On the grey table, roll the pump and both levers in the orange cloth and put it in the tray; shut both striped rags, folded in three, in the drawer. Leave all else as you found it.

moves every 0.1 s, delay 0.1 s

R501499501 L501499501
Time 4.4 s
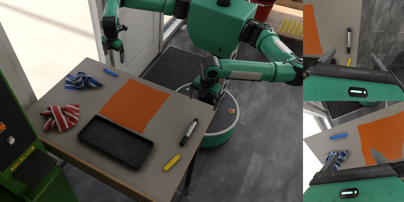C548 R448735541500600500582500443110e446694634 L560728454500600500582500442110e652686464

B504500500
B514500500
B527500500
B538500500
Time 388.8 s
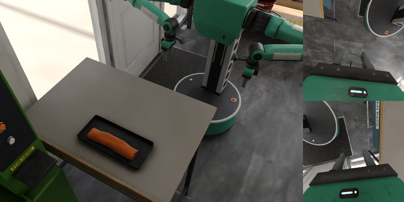C548 R523761575496600492452491413058e460686642 L629758519499600500549500587050e722698516

hold
hold
hold
hold
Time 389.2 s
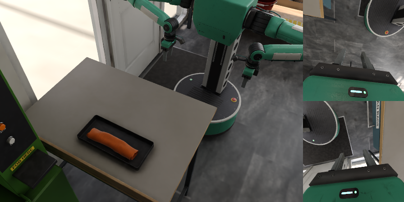C548 R523761575495600492452491413061e460686642 L629758519499600500549500587050e722698516

hold
hold
hold
hold
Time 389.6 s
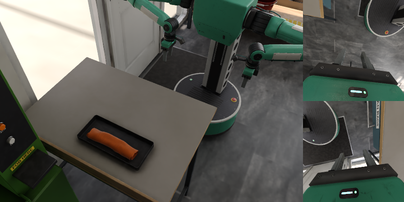C548 R523761575495600492452491413061e460686642 L629758519499600500549500587050e722698516

hold
hold
hold
hold
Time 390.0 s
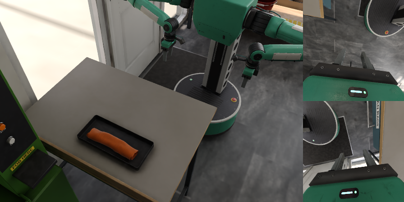C548 R523761575495600492452491413061e460686642 L629758519499600500549500587050e722698516

done
